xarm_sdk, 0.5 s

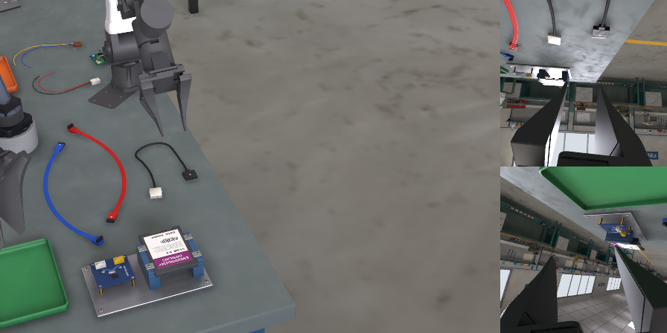R 284 -300 113, 81 5 -58, -33 86 -40, 75. L 330 81 101, 56 -46 -69, 70 71 9, 39. Camera 1065 -954 939, -39 71 -59, 87 49 0
right.set_servo_cartesian([284.2, -300.1, 112.5, -145.6, 45.3, -132.8])
right.set_gripper_position(850)
left.set_servo_cartesian([329.8, 81.1, 101.2, 172.6, 45.9, 130.3])
left.set_gripper_position(443)

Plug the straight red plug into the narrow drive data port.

left.set_servo_cartesian([318.6, -24.0, 80.8, 177.5, 40.7, 116.6])
left.set_gripper_position(409)
